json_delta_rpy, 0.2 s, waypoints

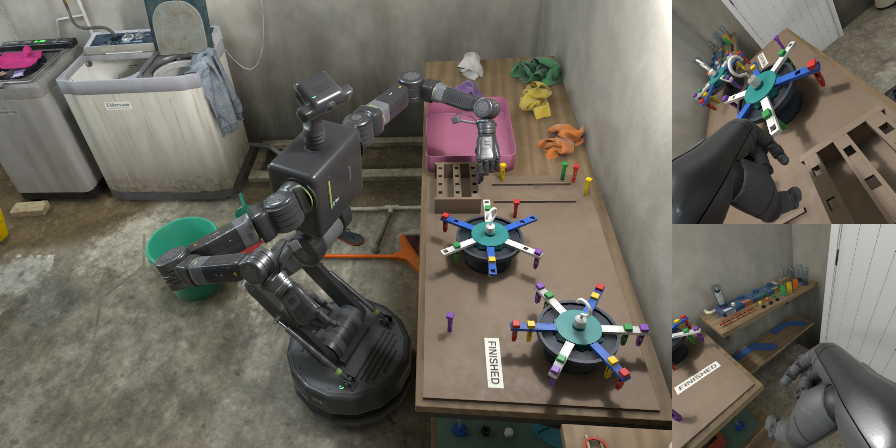R 301 -436 271, 44 48 -76, 75 -66 1, 23, tips 14 20 124, 15 74 125, 7 43 74, -10 41 66, -21 40 60. L 393 394 150, 0 -1 -100, -40 92 -1, 17, tips 15 -25 124, 16 -70 126, 7 -44 74, -10 -40 66, -21 -39 60. Base. Camera 862 -1132 1352, -44 61 -66, 86 50 -12

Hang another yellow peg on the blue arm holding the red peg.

{"right": {"position": {"x": 0.1, "y": 0.0, "z": -0.1}, "rotation": {"roll": 0.1, "pitch": 0.1, "yaw": 0.0}, "grip": 0.25, "thumb": {"thumb_x": 0.1, "thumb_y": -0.1, "thumb_z": 0.0}, "index": {"index_x": 0.0, "index_y": -0.2, "index_z": 0.0}, "middle": {"middle_x": 0.0, "middle_y": 0.1, "middle_z": 0.2}, "ring": {"ring_x": 0.0, "ring_y": 0.0, "ring_z": 0.1}, "little": {"little_x": 0.2, "little_y": 0.0, "little_z": 0.1}}, "left": {"position": {"x": 9.8, "y": 55.1, "z": -7.9}, "rotation": {"roll": 0.4, "pitch": 0.5, "yaw": 8.2}, "thumb": {"thumb_x": -0.2, "thumb_y": 0.1, "thumb_z": 0.0}, "index": {"index_x": 0.0, "index_y": 0.1, "index_z": 0.0}, "middle": {"middle_x": 0.0, "middle_y": 0.7, "middle_z": -0.4}, "little": {"little_x": -0.5, "little_y": 0.1, "little_z": -0.5}}}
